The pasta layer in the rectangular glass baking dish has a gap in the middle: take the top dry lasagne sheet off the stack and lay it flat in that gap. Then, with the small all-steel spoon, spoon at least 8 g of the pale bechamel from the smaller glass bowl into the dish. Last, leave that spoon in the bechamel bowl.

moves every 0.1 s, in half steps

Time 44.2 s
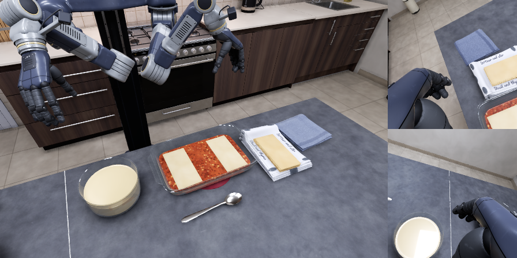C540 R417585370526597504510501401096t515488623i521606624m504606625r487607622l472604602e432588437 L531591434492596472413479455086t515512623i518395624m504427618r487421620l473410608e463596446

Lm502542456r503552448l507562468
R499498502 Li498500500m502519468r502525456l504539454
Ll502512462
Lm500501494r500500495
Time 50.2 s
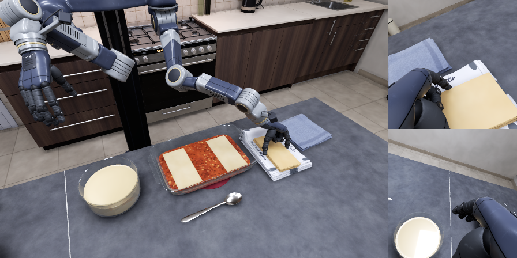C540 R417584370526597504511501401096t515488623i521606624m504606625r487607622l472604602e432588437 L579656399510593466406497466057t515503624i515405625m506456569r490460561l479461556e485611456

L499494502
L499492502
L499492502r500499498l500499499
L496492502e499492495
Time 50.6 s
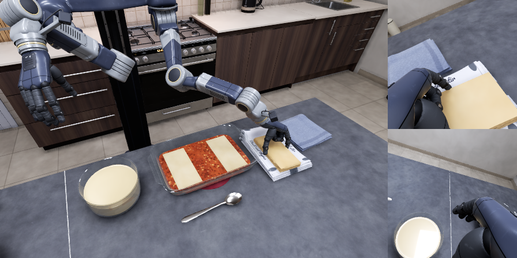C540 R417584370526597504511501401096t515488623i521606624m504606625r487607622l472604602e432588437 L579655399510593466406497466057t515503624i515405625m506456566r490459560l478460554e485610456

L496492502
L497490501
L498488503
L496482502
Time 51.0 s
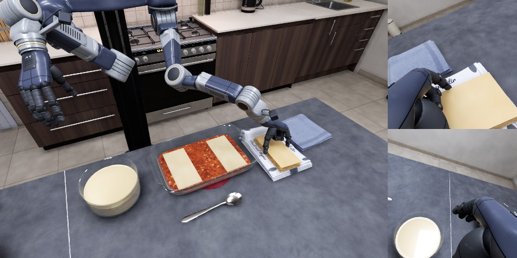C540 R417584370526597504511501401096t515488623i521606624m504606625r487607622l472604602e432588437 L579654399510593466406498466057t515503624i515405625m506456566r490458559l478459553e484609455

L493474500
L493464500
L490458501
L490456501
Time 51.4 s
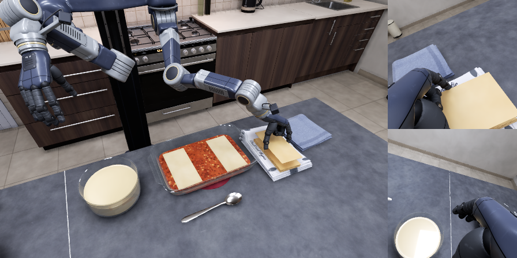C540 R417584370526597504511501401096t515488623i521606624m504606625r487607622l472604602e432588437 L578647399510593466406498466057t515503624i515405625m506456566r490458559l478459553e483608454

L490462501
L495470501
L496480502
L496490502
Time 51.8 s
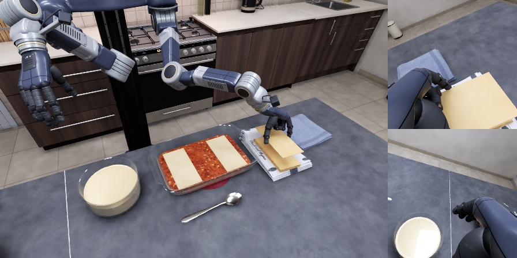C540 R417584370526597504511501401096t515488623i521606624m504606625r487607622l472604602e432588437 L577641399510593466406498466057t515503624i515405625m506456566r490458559l478459553e482606453

hold
L497498501
hold
hold
L490498501
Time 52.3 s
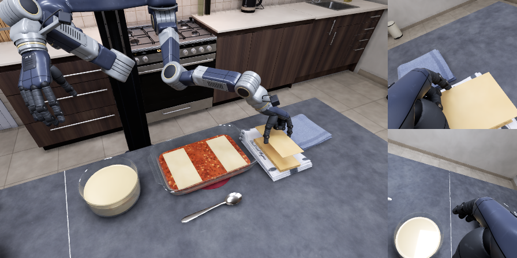C540 R417584370526597504511501401096t515488623i521606624m504606625r487607622l472604602e432588437 L576640399510593466406498466057t515503624i515405625m506456566r490458559l478459553e482606452

L479498500
L464498498
L449496496500498500500
L428496493e447512500
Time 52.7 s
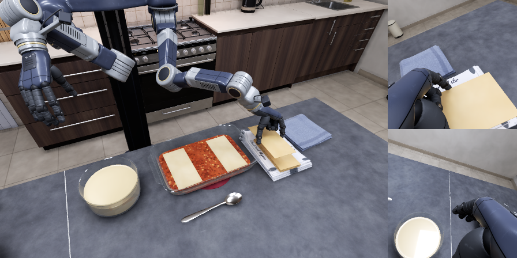C540 R417584370526597504511501401096t515488623i521606624m504606625r487607622l472604602e432588437 L570640398510593466406497465057t515503624i515405625m506456566r490458559l478459553e476608453

L413498492502498501500e437514501
L403498488502496501500e436516507
L399500488e437518513
L396498489502496501500e439514514
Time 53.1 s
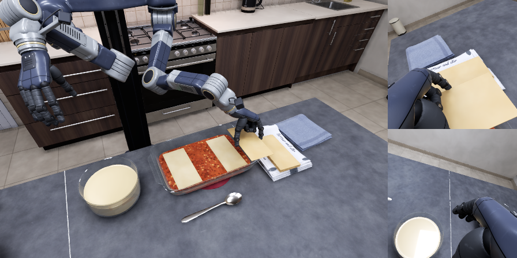C540 R417584370526597504511501401096t515488623i521606624m504606625r487607622l472604602e432588436 L547640395511594467407497463057t515503624i515405625m506456566r490458559l478459553e461612454

L396500489502496501500e443512516
L397498487502496501500e447508516
L397498487502496501500e452506516
L396500489501496503500e452504516
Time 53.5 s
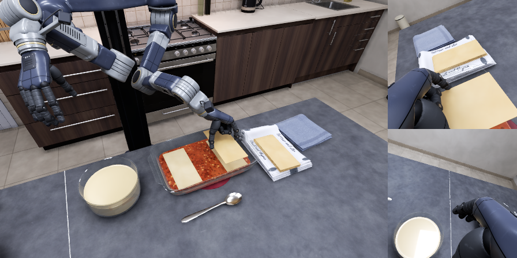C540 R417585370526597504511501401096t515488623i521606624m504606625r487607622l472604602e432588437 L524640392512594468408498460057t515503624i515405625m506456566r490458559l478459553e449615458

L400504489e454500515
L424518491500498500500
L450534495500498500500
L475548499
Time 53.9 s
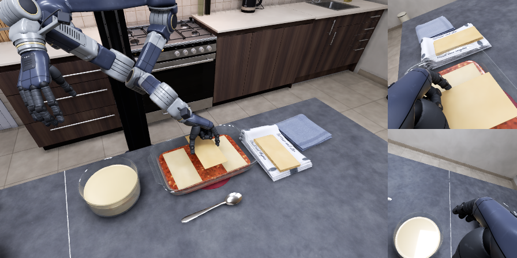C540 R417584370526597504511501401096t515488623i521606624m504606625r487607622l472604602e432588436 L509646390512594468409497458057t515503624i515405625m506456566r490458559l478459553e441617463

L492552502
L499544502
L499532502
L501522503
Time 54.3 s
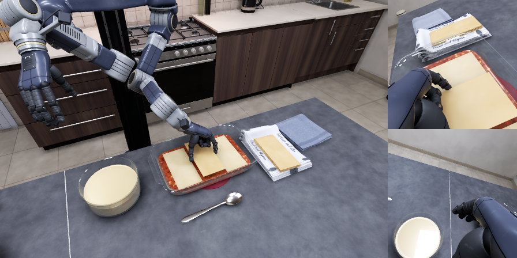C540 R417585370526597504511501401096t515488623i521606624m504606625r487607622l472604602e432588436 L509654390512594468409497458057t515503624i515405625m506456566r490458559l478459553e442620465

L501516503
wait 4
Lt500494501i500506501
Lt500498500i500502500
Lt500501500i500499500
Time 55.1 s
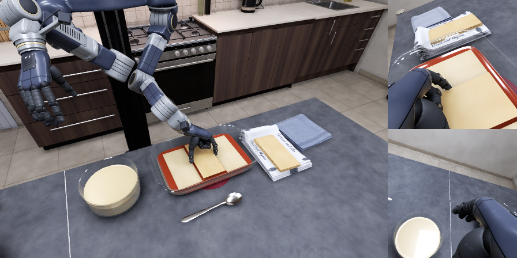C540 R417584370526597504511501401096t515488623i521606624m504606625r487607622l472604602e432588436 L509656390512594468409497459057t515503624i515405625m506456566r490458559l478459553e443621466

Lt500502500i500498500
Lt500503500i500497500
L499500502t500504500i500496500
Lt500504500i500494500m500500504r500501503l500500502
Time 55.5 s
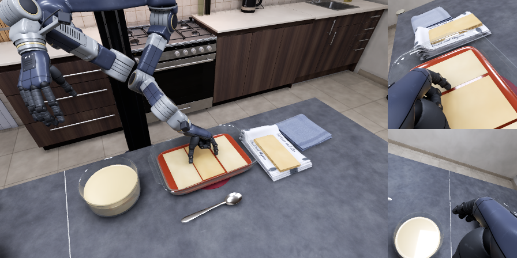C540 R417584370526597504511501401096t515488623i521606624m504606625r487607622l472604602e432588436 L509656390512594468409497459063t515507624i515401625m506456566r490458559l478459553e443621466

Lm500500506r500502503l500500503
Lm500500506r500502504l501502505
Lm500500504r500501503l501502503
Li500501500l501501503
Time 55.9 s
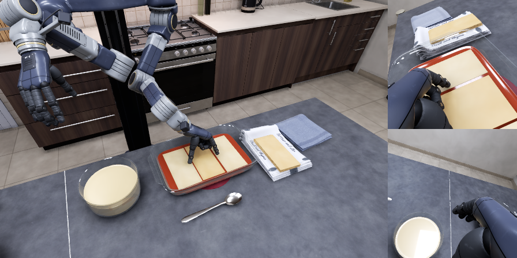C540 R417584370526597504511501401096t515488623i521606624m504606625r487607622l472604602e432588436 L509656390512594468409497459068t515509624i515397624m506457573r490461563l479461558e443621466

Lr500500502
Lm500500501
hold
Lr500499501
hold
Ri499500500m500493500r500499500
Ri497500500m500467494r500480501l501492504
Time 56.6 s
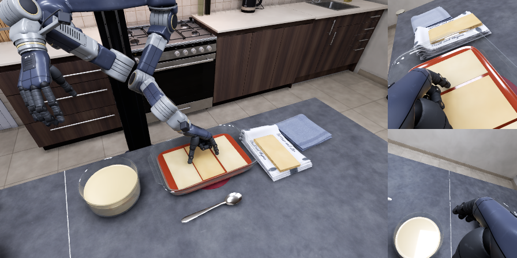C540 R417584370526597504511501401096t515488623i521606624m504602625r487606622l472604602e432588436 L509656390512594468409497459067t515509624i515398624m506457574r490460566l479461559e443621466

Ri495500500m501444473r501448487l503463506
Ri495500500m502448456r502437457l507439486
Rm501471460r502457447l507445457
Rm501491478r502485460l504473453
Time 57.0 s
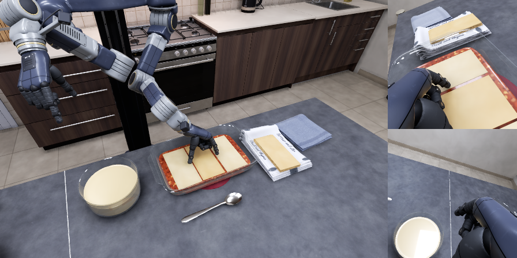C540 R417584370526597504511501401072t515488623i516605624m505545585r489541584l478543590e432588437 L509656390512594468409497459067t515509624i515398624m506457574r490460566l479461559e443621466

Rm501498493r501498486l501496471
Rm500500494r500500498l500500493
Rr500500497l500500497
Rm500500497l500500498
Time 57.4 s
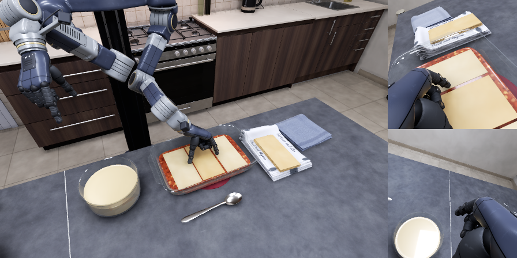C540 R417584370526597504511501401072t515488623i515605624m506544574r490540568l479538561e432588437 L509656390512594468409497459067t515509624i515398624m506457574r490460566l479461559e443621466

Rr500500498
Rr500500499
Rt500505502i500490502 L501496503
Rt500512501i500483498e504496505 L501486503
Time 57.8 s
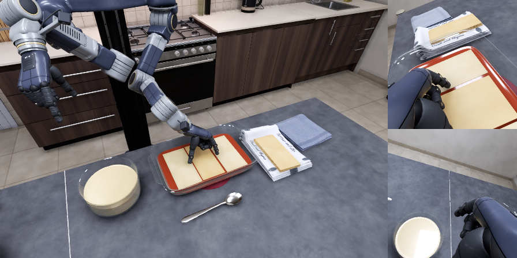C540 R417584370526597504511501401070t515488623i515603624m506543575r490540567l479539560e432588436 L509656390512594468409497459067t515509624i515398624m506457574r490460566l479461559e443621465

Rt500511501i500484497 L499470502
Rt500511499i500488489 L499446502
Rt500509495i501488485 L504428505
Rt500512488i501489487 L517420514503500499500e497472477
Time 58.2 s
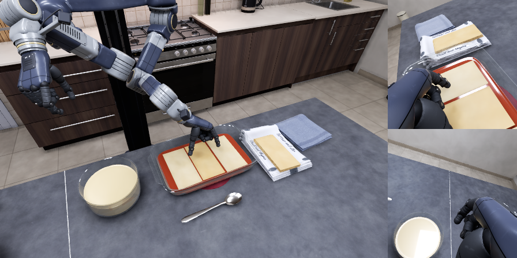C540 R417584370526597504511501401041t515506622i516579612m506543575r490540566l479539560e433587437 L510643391512594468409497459067t515509624i515398624m506457574r490460566l479461559e442618463

R502500501t500512484i501490493e504496505 L533420526504500498500e501474478
R510502499498498499500t501510487i501491498e509494512 L554428538503502495500e512484484
R523506497495496497500t501511493i501495500e513498521 L569436549503504495500
R543512490492494493500t501510497i501495500 L576440553506504494500
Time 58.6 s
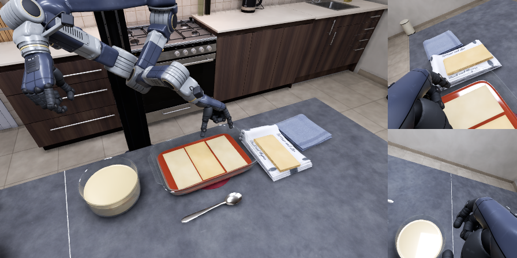C540 R419585369527596503512499401024t516518607i517570608m506543574r490540566l479539560e434586440 L520630398514594470408501460067t515509624i515398624m506457574r490460566l479461559e443614460

R563520483491492492500t501511499i500495500 L578442554506502494500
R577526477487490490500t500502498i501495498m500500499r500500499l500500499 L576442553504502493500
R587530474484490488500t500498500i500498500m500501500l500501500 L574442552504502493500
R591530474484488488500t500499500m500501500 L576440553504504493500e554490482
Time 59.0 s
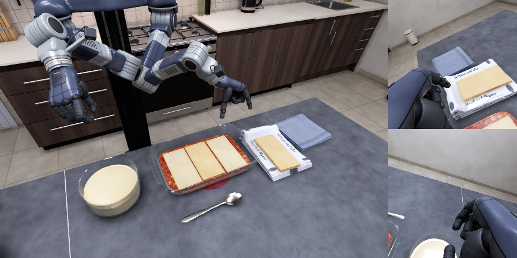C540 R438592362534594495520488403016t517524606i518565607m506544574r490540566l478539559e436592446 L539616410518595474408507462067t515509624i515398624m506457574r490460566l479461559e451612455

R592532472485488487500t501502501l500500501e496538523 L575440554506504494500e558488483
R592532472485488487500t501504500 L575442554506502494500
R592532472487488486500t500503499i500496499l501500500 L574440552504502493500
R590530471490490485500t500509497i501490496m500500497r500501498l501500497 L572440551504502493500
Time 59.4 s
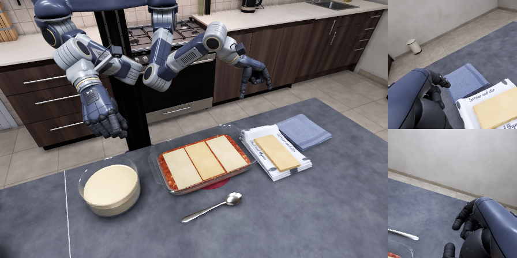C540 R456598357542590491527478406012t518527606i517565608m506544574r490540566l478539560e435598450 L554605420521595477407512465067t515509624i515398624m506457574r490460566l479461559e463607451

R590530468492492486500t500502499i501497499m500499500r500501500l500500499 L573440553504502493500
R590530468495492488500t500500501i499503501r500500501 L573440553505504491500
R590532468498494487500i499506502m500500502l500500501 L574440552505504491500
R590530468500494488500e496482475 L572442551504502493500e561454491
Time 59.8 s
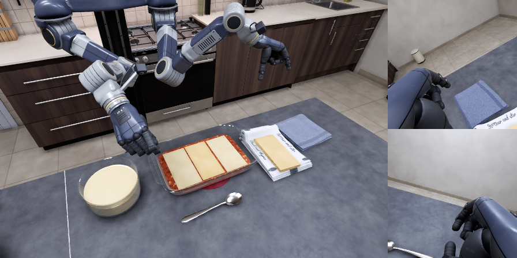C540 R480606349552585492530473409010t517529606i518565607m506543574r490540566l478539559e434599448 L573590433525595480407518468067t515509624i515398624m506457574r490460566l479461559e476600448

R590530468504494489500 L571442552504502493500e560452495
R590528468507496488500 L563448547506504494500
R586528466509498489500 L552456539503502495500
R575524469509498492500 L535468527502500497500
